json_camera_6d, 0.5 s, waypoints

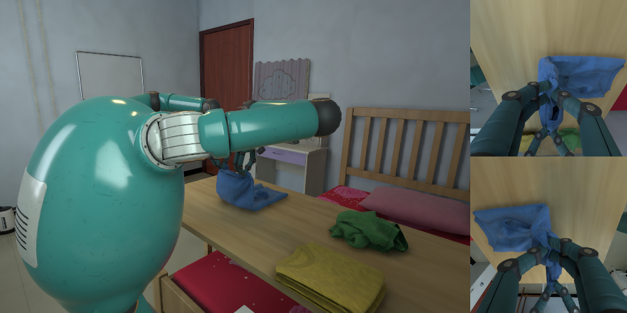R 33 56 984, -10 90 43, -75 21 -63, 0, tips 0 -9 146, 12 7 146, -12 6 147. L -53 35 1068, 17 98 12, 75 -21 63, 0, tips 0 10 146, 12 -4 147, -12 -4 147. Base. Camera 1273, 1 -97 -24
{"right": {"position": [0.033, 0.056, 0.984], "rotation": [0.653, 0.385, -0.652, -0.751, 0.213, -0.626], "gripper": 0.000, "thumb": [0.000, -0.009, 0.146], "index": [0.012, 0.007, 0.146], "middle": [-0.012, 0.006, 0.147]}, "left": {"position": [-0.053, 0.035, 1.068], "rotation": [-0.642, 0.017, 0.767, 0.747, -0.210, 0.630], "gripper": 0.000, "thumb": [0.000, 0.010, 0.146], "index": [0.012, -0.004, 0.147], "middle": [-0.012, -0.004, 0.147]}, "base": [0.000, 0.000, 0.000]}

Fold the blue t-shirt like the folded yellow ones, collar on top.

{"right": {"position": [0.082, 0.043, 1.022], "rotation": [0.654, 0.377, -0.656, -0.747, 0.190, -0.637], "gripper": 0.000, "thumb": [0.000, 0.009, 0.136], "index": [0.012, -0.005, 0.141], "middle": [-0.012, -0.010, 0.140]}, "left": {"position": [-0.006, 0.021, 1.108], "rotation": [-0.645, 0.021, 0.764, 0.747, -0.197, 0.635], "gripper": 0.000, "thumb": [0.000, 0.002, 0.142], "index": [0.012, 0.002, 0.145], "middle": [-0.012, 0.004, 0.144]}, "base": [0.000, 0.000, 0.000]}
